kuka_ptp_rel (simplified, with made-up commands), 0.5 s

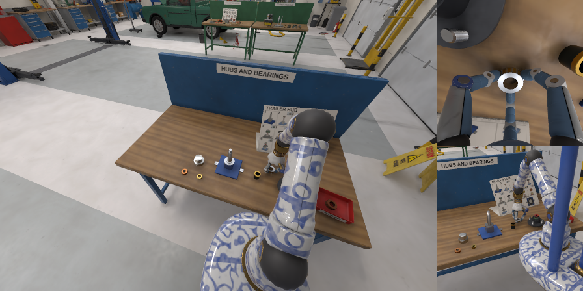R joints 14 44 -3 101 4 34 -84, 515 -129 16, 0 0 -100, 42 91 0, 41, tips 0 -28 145, 25 15 145, -24 15 145. Torso joints 578. Base. Camera 19 156 761, 67 4 -75, 6 -100 0

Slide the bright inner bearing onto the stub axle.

PTP_REL {A1 -1.19, A2 -4.80, A3 -1.22, A4 0.37, A5 0.58, A6 4.47, A7 -0.21}
GRIP(26.2)
SET_thumb({thumb_x 0.0, thumb_y -1.5, thumb_z 1.1})
SET_index({index_x 0.4, index_y -0.2, index_z 1.6})
SET_middle({middle_x -0.5, middle_y 0.0, middle_z 1.6})
